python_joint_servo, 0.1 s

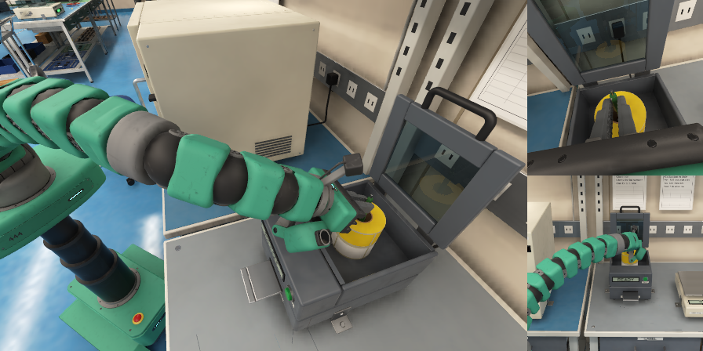R joints -18 23 9 7 50 16 109, 908 244 238, 61 62 -50, 72 -70 1, 9. Torso joints 353. Camera 874 -104 593, -34 65 -68, 89 45 -1
arm.servo_j([-0.314, 0.408, 0.156, 0.117, 0.865, 0.271, 1.901])
arm.gripper.move(0.009)
torso.move(0.353)

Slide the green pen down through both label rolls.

arm.servo_j([-0.324, 0.412, 0.163, 0.121, 0.884, 0.266, 1.868])
arm.gripper.move(0.000)
